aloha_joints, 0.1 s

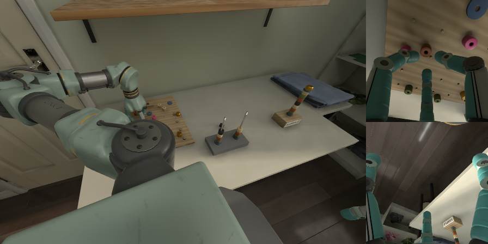R joints 116 18 -103 100 -96 99 137, 450 -34 227, 0 0 -100, 0 100 0, 142, tips 0 -82 147, 71 41 147, -71 41 147. L joints 85 137 -97 119 -120 94 -2, 44 602 64, 0 -1 -100, 70 71 0, 29, tips 0 23 146, 20 -11 147, -19 -11 147. Torso joints 253. Base. Head 67 46. Camera 53 77 550, 27 64 -72, 92 -38 0
[1.489, 2.397, -1.697, 2.071, -2.095, 1.649, -0.029, 0.21, 0.000, 0.023, 0.146, 0.020, -0.011, 0.147, -0.019, -0.011, 0.147, 2.030, 0.312, -1.793, 1.745, -1.677, 1.721, 2.399, 1.00, 0.000, -0.082, 0.147, 0.071, 0.041, 0.147, -0.071, 0.041, 0.147, 0.253, 0.000, 0.000, 0.000, 1.177, 0.799]

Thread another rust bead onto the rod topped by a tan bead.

[1.491, 2.400, -1.707, 2.068, -2.100, 1.640, -0.031, 0.21, 0.000, 0.022, 0.146, 0.020, -0.011, 0.147, -0.019, -0.011, 0.146, 2.030, 0.312, -1.793, 1.746, -1.677, 1.721, 2.399, 1.00, 0.000, -0.082, 0.147, 0.071, 0.041, 0.147, -0.071, 0.041, 0.147, 0.253, 0.000, 0.000, 0.000, 1.175, 0.799]
